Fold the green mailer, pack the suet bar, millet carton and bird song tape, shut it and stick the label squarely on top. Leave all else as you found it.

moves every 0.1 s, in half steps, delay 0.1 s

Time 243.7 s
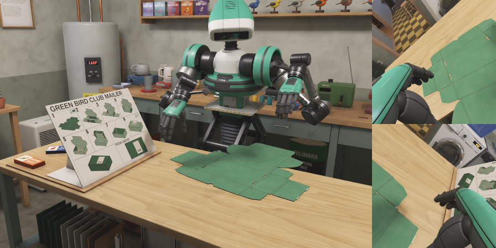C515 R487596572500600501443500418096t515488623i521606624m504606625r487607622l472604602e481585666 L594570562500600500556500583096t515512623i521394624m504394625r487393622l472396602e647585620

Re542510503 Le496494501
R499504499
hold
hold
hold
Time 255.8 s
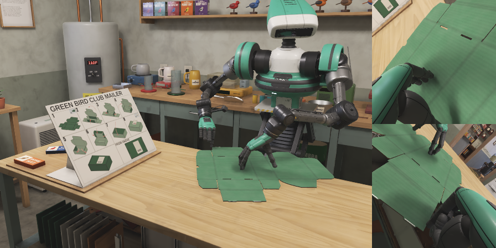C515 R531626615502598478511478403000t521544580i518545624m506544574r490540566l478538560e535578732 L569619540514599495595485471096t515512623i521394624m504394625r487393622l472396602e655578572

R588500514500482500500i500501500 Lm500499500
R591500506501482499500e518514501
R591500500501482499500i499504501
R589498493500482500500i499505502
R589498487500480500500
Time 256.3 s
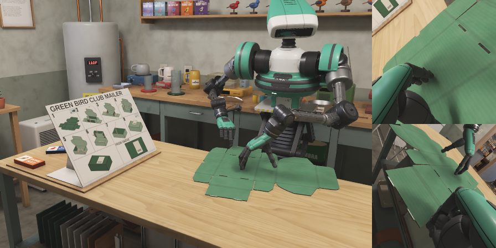C515 R555627617505598479527478406000t521543580i518545623m506544574r490540566l478538560e540582732 L569619539514599495595485471096t515512623i521394624m504395625r487393622l472396602e655578572

R588500480499480499500i499503501 Lm500498500
R586500473499482499500i499503501
R583500468500488500500i499503501e538556453
R581498462501494499500e551560449 Lm500498499
R578498459i499503501e557554449
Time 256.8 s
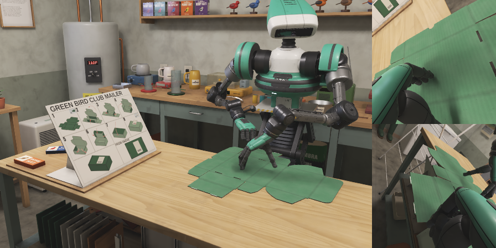C515 R577627611508598480540479411000t521544580i517547624m506544574r490540566l478538560e548594721 L568619539514599495595485471096t515512623i521394624m503394625r487393622l472396602e655578572

R569498459499500499500e555544451 Lm501498500
R557498463
R541498470500502500500
R523500483500502500500
R507500493 Lm501499500
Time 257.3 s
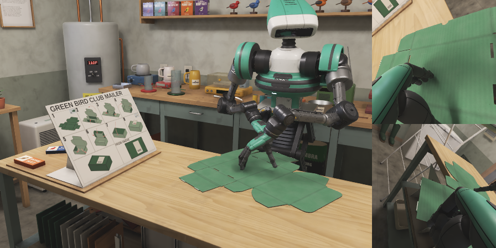C515 R593627602508598480540479411000t521544580i517548625m506544574r490540566l478538560e559602711 L569619539514599495595485471096t515512623i521394624m504393625r487393622l472396602e655578572

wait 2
Lm501500500
hold
R499502499
hold
Lm501500501
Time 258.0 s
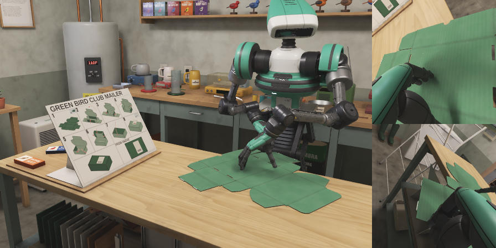C515 R593627601508598480539478411000t521544580i517548625m506544574r490540566l478538560e559602711 L568619539514599495595485471096t515512623i521394624m504393625r487393622l472396602e655578572

hold
Lm501501501
R504502496
R527500476
R552500451i500501500
R564498434499502499500
R561500428499504499500e541520425
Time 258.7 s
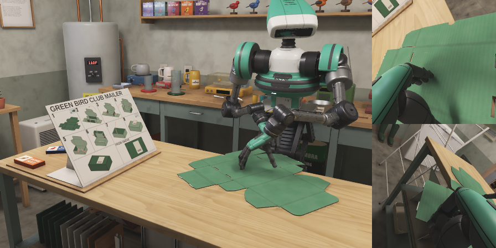C515 R601627593509598480539478411000t521544580i518546624m506544574r490540566l478538560e566606702 L568619539514599495595485471096t515512623i521394624m504394626r487393622l472396602e655578572

R555500425496508499500i499504502e510512419
R550500422492508497500i499505502e483504415 Lm501499500
R541500419492508497500i499505502e473496414
R535500417492508497500i499503501e489492415
R530502411492510497500e514492424
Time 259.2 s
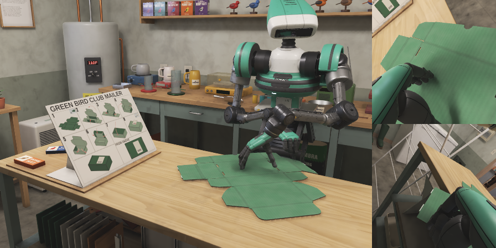C515 R614627572508596474532473409000t521544580i519540621m506544574r490540566l478538560e564607679 L568619539513599495595486471096t515512623i521394624m504395625r487393622l472396602e655578572

R523506407493508496500i498510503e533492431 Lm501498500
R517500407493506496500i499503501e530488431
R511492410493506499500i500501500e504478422
R506484412493506499500e476466411
R499480414494506497500e463454409
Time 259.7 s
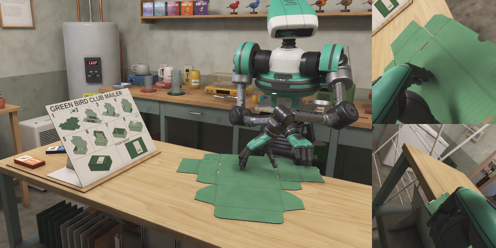C515 R618626548508595469526468409000t521544580i517547624m506544574r490540566l478538560e567602659 L569619539514599495595485471096t515512623i521394624m504393625r487393622l472396602e655579572

R493486417496504499500i499503501e468448417 Lm500501500
R489496421496504499500i499502501e476448425
R487500434e482454439
R482500445i498510505e486460452 Lm501501501
R483504466i498510504e490474473
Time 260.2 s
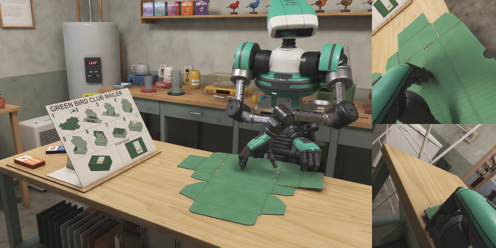C515 R615624530508594466523465409000t521544580i517546624m506544574r490540566l478538560e561589640 L569619540514599495595485471096t515512623i521394624m504394625r487393622l472396602e655578572

Ri499507502
R499502501
Ri499507502
R501498501i499506501 L501500501
R508484508i499506501e490496499 L501484499
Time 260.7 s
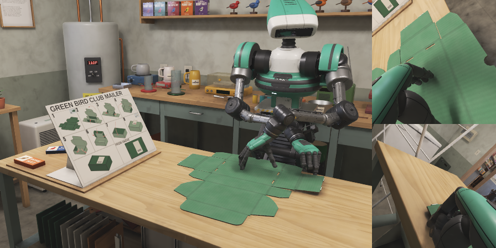C515 R614624528508594466523465409000t521544580i517549625m506544574r490540566l478538560e561588639 L569619539514599495595485471096t515512623i521394624m504394625r487393622l472396602e655578572

R511464517e475488494 L501466499
R501446524e455478491 L499456496500498500500
R483442528e445478499 L499460496m499500500
R456450532500502500500e441486514 L496468490500496503500
R436462535e436494530 L493474484501492504500
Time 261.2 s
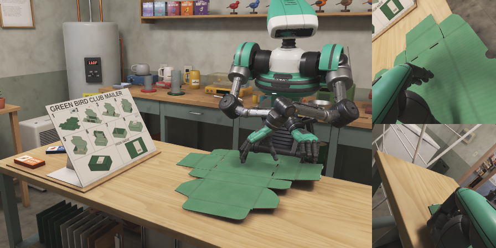C515 R612612534508593465522464409000t521544580i517549625m506544574r490540566l478538560e550585640 L568611538514599495595486473096t515512623i521394624m504394626r487393622l472396602e655576570

R417472538499502499500e431498544 L493480482501490504500
R405478541499502499500e432504556 L492482480500490506500
R400482544499504499500 L490484479500490506500
R400486544499504501500i499504501 L490486479501490507500
R397486544499504501500 L492486480501490507500
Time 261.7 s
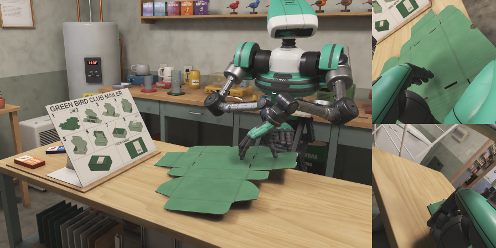C515 R588607545507593463519462409000t521544580i517550625m506544574r490540566l478538560e532584654 L566606533509600498598491481096t515512623i521394624m504394626r487393622l472396602e653574569

R397486544 L493486479500488506500
R395484542499502499500i499503501 L492486477500488506500
R398484542499504499500i499502500 L492486477501490507500
R400486544499504499500i500501500 L493486479501490507500
R400486544i500498499e449454571 L493486479500488506500
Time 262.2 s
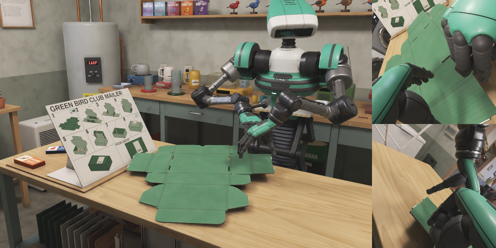C515 R561603556507592462516461409000t521544580i517551625m506544574r490540566l478538560e517578673 L564602527504600499600496491096t515512623i521394624m504394626r487393622l472396602e652572569

R397486544499504501500e452446571 L493486479500488506500
R405486541497504500500i500498500 L492486480500490506500
R441492525i500498500 L496490487
R477496508
hold
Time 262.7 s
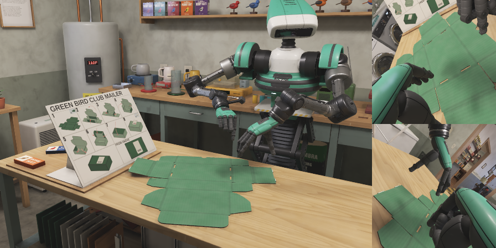C515 R543600564506591460515459410000t521544580i517549625m506544574r490540566l478538560e509568686 L562600523500600500600500498096t515512623i521394624m504394626r487393622l472396602e651571568

hold
L500500500
hold
R501500501
hold
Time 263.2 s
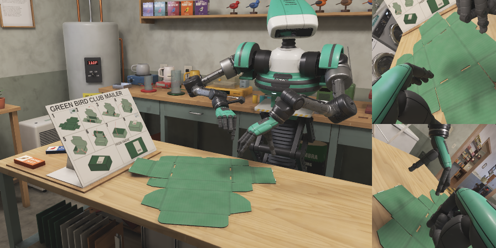C515 R543600564506591460515460410000t521544580i517548624m506544574r490540566l478538560e509568685 L562600523500600499600500498096t515512623i521394624m504394626r487393622l472396602e651571568

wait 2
Rt500501502i500503501
Rt499498517i499517504m499501511r500499505l500500501
Rt497481538i500537504m499509532r499501524l501498514
Rt496458540i502546500m498538546r497527549l499510538
Rt496449523i504538496m499559536r497555549l494543545
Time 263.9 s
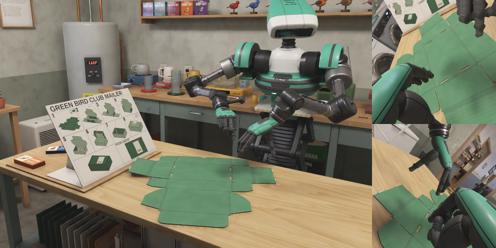C515 R543600564506591460515460410010t519535610i517574629m505548599r490538584l479536570e509568685 L562600523500600499600500498096t515512623i521394624m504394626r487393622l472396602e651571568

Rt498464506i502524495m499551517r498563527l493562527
Rt499482498i502512496m500527502r500536505l496553503
Rt499493498m500509499r500517497l500523494
Rr500507498l500509495
Ri501504499m500501500
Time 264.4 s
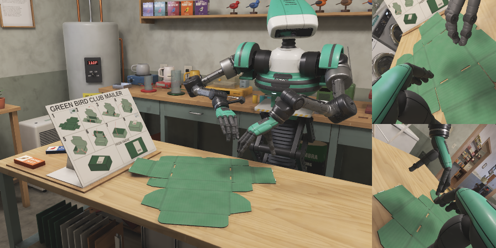C515 R543600564506591460515460410096t515489623i520602625m504606625r487604622l473599605e509568685 L562600523500600499600500498096t515512623i521394624m504394626r487393622l472396602e651571568

Rt500499500
hold
hold
hold
B501500500
B506498501
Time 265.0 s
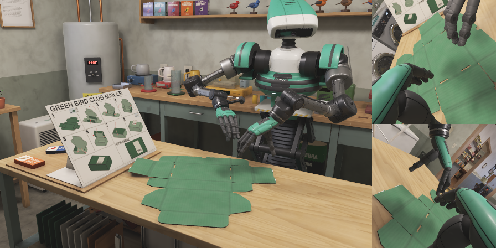C515 R543600564506591460515460410096t515487623i521605624m504607625r487607621l472601604e509568685 L562600523500600499600500498096t515512623i521394624m504394626r487393622l472396602e651571568

B514495503
B522491505
B529489506
B533488506
R499500499 B535487507
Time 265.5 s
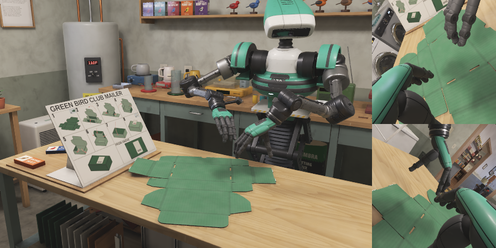C515 R536600557507591460516459410096t515488623i521605624m504607625r487607621l472601604e499568676 L556600516500600499600500499096t515512623i521394624m504394626r487393622l472396602e643571561

B534487507
B532488507
B527490505
B521493504
B513496502
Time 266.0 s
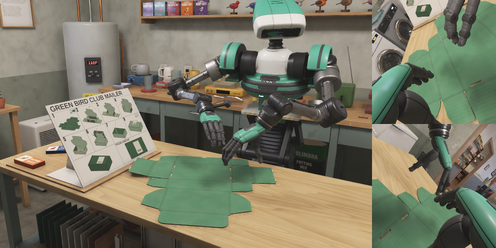C515 R524600543508592460518460410096t515488623i521605624m504607625r487607621l472601604e486568663 L545600503500600500600500501096t515512623i521394624m504394626r487393622l472396602e632571551

hold
hold
hold
hold
hold
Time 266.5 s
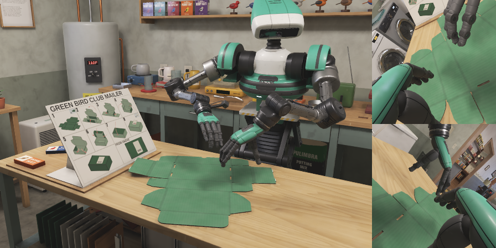C515 R524600542508591460518459410096t515488623i521605624m504607625r487607621l472601604e485568662 L545600502500600499600500502096t515512623i521394624m504394626r487393622l472396602e631571550

hold
hold
hold
R459502496511502503500 L516502513500478497500
R414506490521504507500 L531506523501456493500
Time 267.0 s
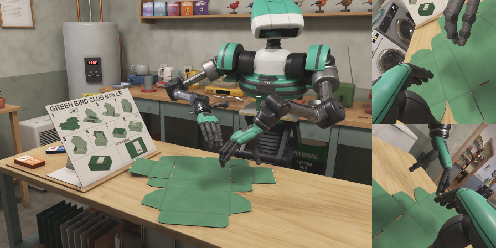C515 R523600542508592461518460410096t515488623i521605624m504607625r487607621l472601604e485567661 L544600502500600500600500503096t515512623i521394624m504394626r487393622l472396602e633572550

R393508486527506507500 L538508527503444492500
R394508487527506507500 L538506527504444493500
R395508486527504507500 L538506527503444492500
R394508487525504509500 L538506527503444492500
R395508486525506509500 L537508528503444492500
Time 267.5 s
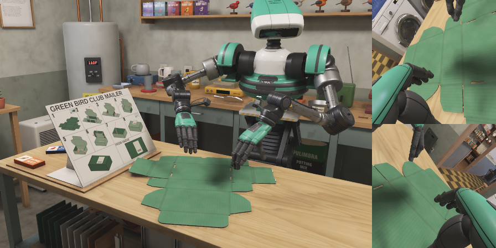C515 R495603539501599483516484403096t515488623i521605624m504607625r487607621l472601604e483560653 L554602509507600503586492550096t515512623i521394624m504394626r487393622l472396602e644580554

R394508487525506509500 L538508527504444490500
R394508484525506509500 L538508527504444490500
R394510484525506509500 L537506525504446490500
R398508486525506509500 L535508524504448490500
R405508487523506509500 L534506523503450492500
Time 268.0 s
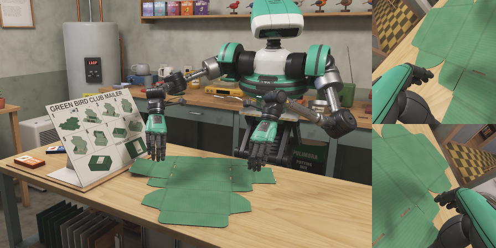C515 R467605537494600507511508401096t515488623i521605624m504607625r487607621l472601604e487555635 L564604516511599510551485585096t515512623i521394624m504394626r487393622l472396602e646584558

R434504493516504507500 L523504517503466494500
R472502497507502504500 L510502507
R493500499 L503500503501496499500
hold
hold
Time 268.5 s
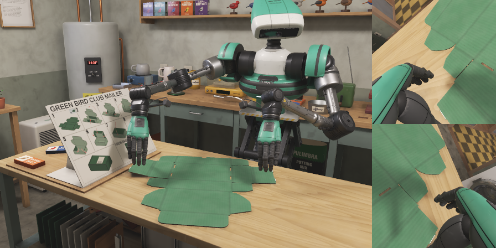C515 R456606536492598517509517402096t515488623i521605624m504607625r487607621l472601604e491552627 L569605519512598514531483593096t515512623i521394624m504394626r487393622l472396602e646585559

R501524499 L496524507501502499500
R503548500 L493548513
R503558500 L491558514
R503548500 L494550511
R503540500 L497540508
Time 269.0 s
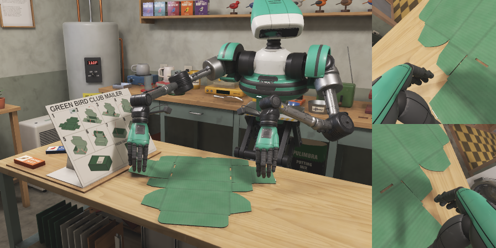C515 R457615536492598517508517402096t515488623i521605624m504607625r487607621l472601604e493556625 L567614521513598515532482593096t515512623i521394624m504394626r487393622l472396602e647588562

R503530500 L497530506
R503518500 L497518503
hold
hold
hold
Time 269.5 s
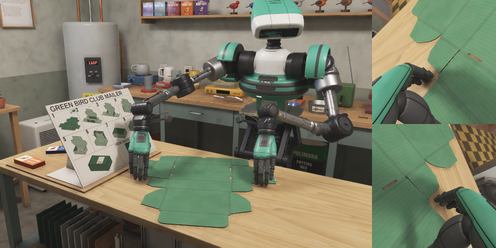C515 R457620536491598516508517402096t515488623i521605624m504606625r487607621l472601604e494558625 L567619522513598515532482593096t515512623i521394624m504394626r487393622l472396602e647589563

hold
hold
L501500499
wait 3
L499504499
L499508499
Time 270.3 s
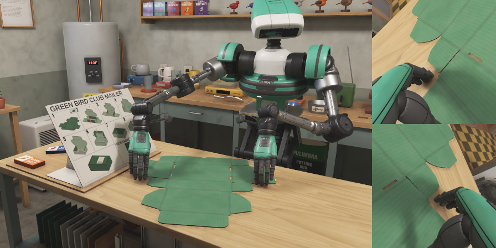C515 R457620536491598516508517402096t515488623i521605624m504606625r487607621l472601604e494558625 L567620522513598515532482593096t515512623i521394624m504394626r487393622l472396602e647590563

Rm500501500
hold
Lm501499500
hold
L501504501
R507502507 L501504507501502499500m501498500
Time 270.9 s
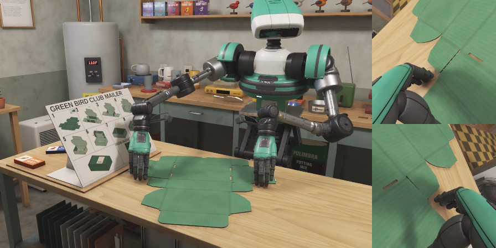C515 R457620536491598516508517402096t515488623i521605624m504606625r487607621l472601604e494558625 L567620522512598514532483593096t515512623i521394624m504394625r487393622l472396602e647590563

R517502514e480504531 L503504511
R531502525501504501500m501500501 L511504508501506499500m501499500
R544502533503510500500 L524504501503510500500m501501500e533494496
R555502538501514499500m501498501 L535504493503514500500m500503500
R562504542501516499500 L544504487501516499500m499504501
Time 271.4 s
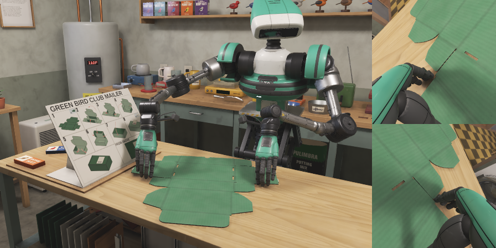C515 R465620542492598516502516401096t515488623i521606624m504608625r487607621l472601604e487560638 L571620522513598513538483591096t515512623i521394624m505391625r487393622l472396602e653589563

R565504545501516499500m501497500 L547504484501516499500
R565504545503516497500 L548504483501516499500
R565504545504516499500m501498500 L548504483503516500500
R564504544503518500500 L548504483503518500500m499502500
R564504544501518499500 L548504483501518499500m498502500
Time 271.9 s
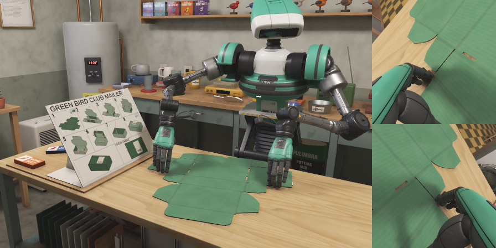C515 R482620553494598517487516402096t515488623i521607624m504606625r487607621l472601604e483561652 L583620518515598510552483584096t515512623i521394624m505394625r487393622l472396602e666586563

R564502544503516497500e493496530 L545506483501516499500
R561502541504516499500e494496523 L544504484501516499500
R557502540504516499500e497498520 L542504486503514497500m499500501
R554504534501514499500 L538504487503514497500
R549504533501512499500i501499501m500499501 L534506489501512499500m499500501
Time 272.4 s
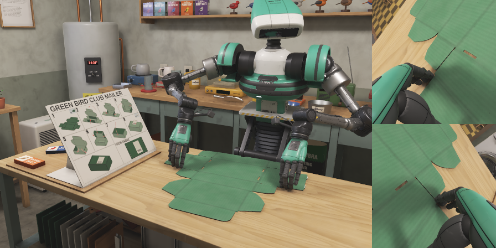C515 R497620563497598517474516405096t515488623i521606624m505606625r487607621l472601604e482561659 L593620514517598508563483576096t515512623i521394624m504394625r487393622l472396602e676582564

R545502528503510500500m499499501 L530506490501510499500
R538500524504508499500 L525502492501508499500
R521482513 L518486490
R501460504503502500500i501498501m500499500 L508462492504502499500
R493438499i500499500m500500499 L501438493m501500500
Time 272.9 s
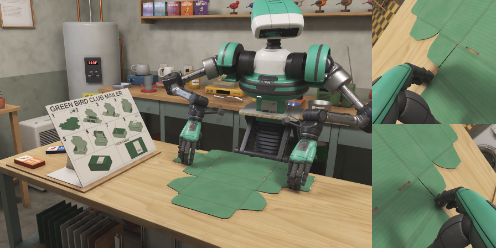C515 R504617567498598518468517407096t515488623i522605624m504605626r487607621l472601604e482560661 L598617512517598508568483572096t515512623i521394624m503394626r487393622l472396602e681578564

R496430499i499500500m500501499 L500430497
R500452500 L500452500
R500480500i500503499
hold
R500500500 L501500499
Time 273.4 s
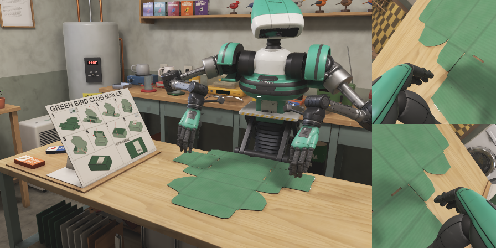C515 R504607567498598519468517407096t515487623i521605625m504606625r487607621l472601604e481557661 L598607511517598508568482571096t515512623i521394624m504394626r487393622l472396602e680576561

B500500499
B500504489
B499512471
B498519454
R504498499500500500500 B497522446
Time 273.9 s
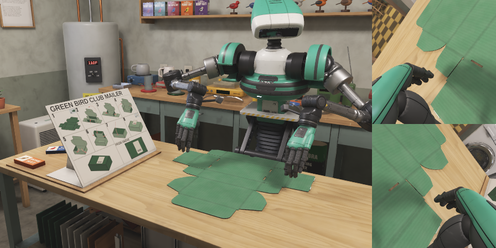C515 R501607573500598519461517409096t515488623i521605624m504606625r487607621l472601604e486557668 L591607510518598507573482566096t515512623i521394624m504394626r487393622l472396602e677576554

B498520449
B499515462
B499507481
L496500501499500499500
hold
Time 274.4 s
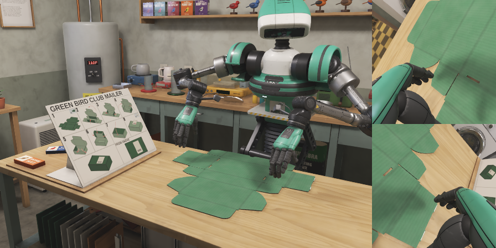C515 R500607582502598519451517414096t515488623i521605624m504606625r487607621l472601604e495557679 L583607510519598505580482558096t515512623i521394624m504394626r487393622l472396602e672576544

hold
hold
hold
R501500499 L500500500
hold
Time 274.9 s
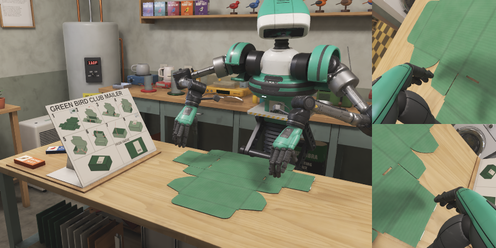C515 R500607582502598519451517414096t515488623i521605624m504606625r487607621l472601604e495557678 L583607510519598505580482558096t515512623i521394624m504394626r487393622l472396602e672576544

hold
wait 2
R501500499
R510502496494494500500
R527506487486482497500e506514514
R547506479476470496500e511524523
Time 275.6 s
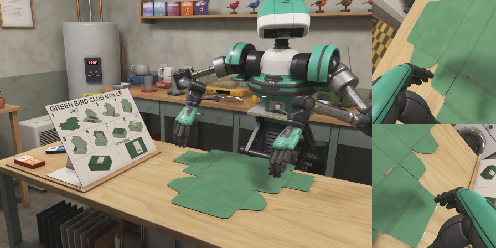C515 R502608582502599516454515412096t515488623i521605624m504606625r487607621l472601604e495559680 L583607510519598505580482558096t515512623i521394624m504394626r487393622l472396602e672576544

R562502472466460497500e517530531
R574494472458456500500e520530540
R579484477453454501500e523530545
R579474483452456503500e523526545
R572466490453462504500e523520542
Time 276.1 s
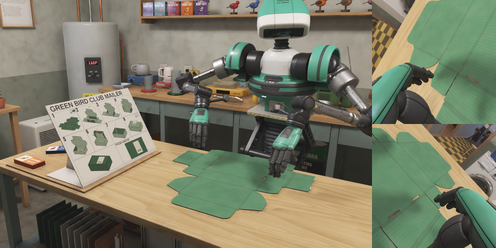C515 R519606574502599483490483402096t515488623i521605624m504606625r487607621l472601604e500566689 L583607510519598505580482558096t515512623i521394624m504394626r487393622l472396602e672576544

R558468496462472504500e518514535
R540474500475482503500e513508524
R520486500487490501500
R507496499494496500500
hold
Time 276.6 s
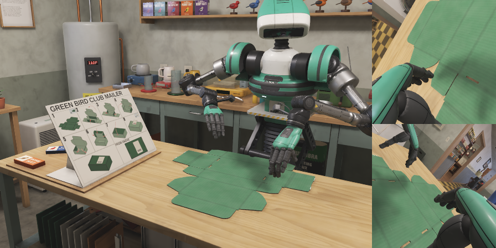C515 R531600572504591460509460409096t515488623i521605624m504606625r487607621l472601604e503568694 L583607510519598504580482558096t515512623i521394624m504394626r487393622l472396602e672576544

hold
hold
R516522507487494499500t500505501i500495501m500495500r500494500l500495503 L480500520501518504500
R533542513475488497500t500510501i500489501m500489500r500488500l500490505 L459500538501536510500
R542546523469490494500t500512501i500489500m500488500r500487500l500490504 L448500547500546511500
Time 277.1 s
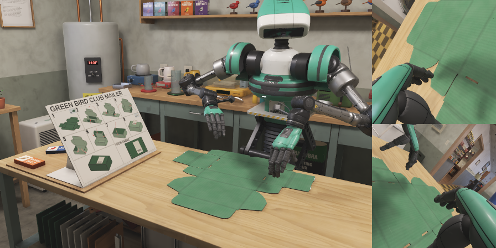C515 R533603572506589454512454412096t515491624i521601626m504603625r487603621l472598606e505569698 L580607512517598504584483551096t515512623i521394624m504394626r487393622l472396602e671577544

R545538528466492494500t500513500i500493499m500488500r500487500l500491503 L448498547501546510500
R548532534465494493500t500513500i500492499m500488500r500487500l500490501 L450500547503546511500
R551530537465498493500t500513500i500488500m500488500r500487500l500487500 L450500547503546511500
R552526541466502494500t500513500i500488500m500488500r500488500l500489500 L450502544503546511500
R554522545466502494500t500511500i500488500m500488500r500493500l500496500 L449500545501546513500
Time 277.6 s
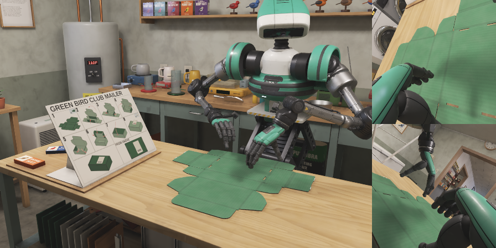C515 R546611579513570430513429431057t515511624i521583625m504583625r487581621l472579609e524581712 L566607524509600500599492511096t515512623i521394624m504394626r487393622l472396602e663580544

R554520548466502494500t500504500i500498500m500499500l500501500 L450502544501544513500
R551520545467504493500t501517497i500491499m500496499r500496500l500499500 L453500541503542511500
R534512528480502494500t500501500i500496500m500497500 L470500527503528506500
Rt500506499i500495499
Rt501517496i500489498m500493499
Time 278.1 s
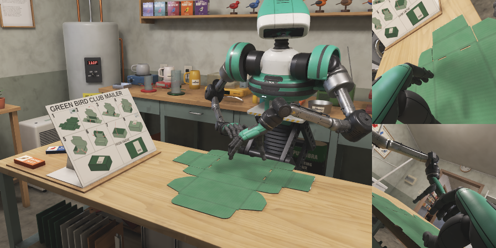C515 R557614589514550415508414450033t515525624i521572625m504574625r487573621l472576609e540584719 L555608533500600500598499478096t515512623i521394624m504394626r487393622l472396602e656581544

R499500499500500500500t500497500i500501500m500499500
R500500500i500504501
Rt499487503
hold
hold
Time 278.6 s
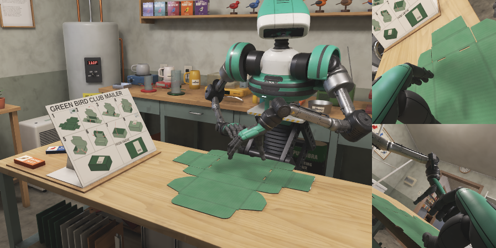C515 R557615589514550415509414451036t515521625i521572625m504572625r487573621l472575609e540585719 L555608533500600500598500479096t515512623i521394624m504394626r487393622l472396602e656581544

hold
R500498497
hold
hold
hold
R500520500496502499500 L500522494
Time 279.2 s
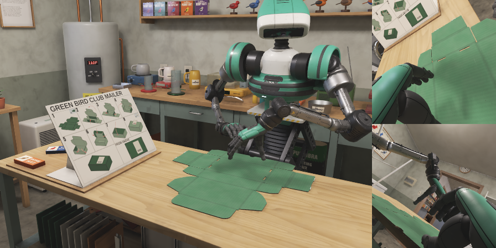C515 R557615588514550415509414450036t515521625i521572625m504572625r487573621l472575609e540585719 L555608533501600500598500479096t515512623i521394624m504394626r487393622l472396602e656581544

R503538500492504497500 L500544492
R503538494490504499500 L501550490500498503500
R503528489492504500500 L500540492
R503518480 L500530494
R503510475 L499522499
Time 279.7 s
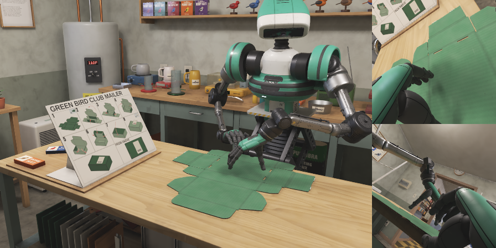C515 R557622586512544411506410456036t515521625i521572625m504572625r487573621l472575609e545590715 L555618531499600500598501479096t515512623i521394624m504394626r487393622l472396602e657584547

R501502470 L501518499
R503500469 L500516500
R501500467 L500514500
R501500470 L500514500
R501500482
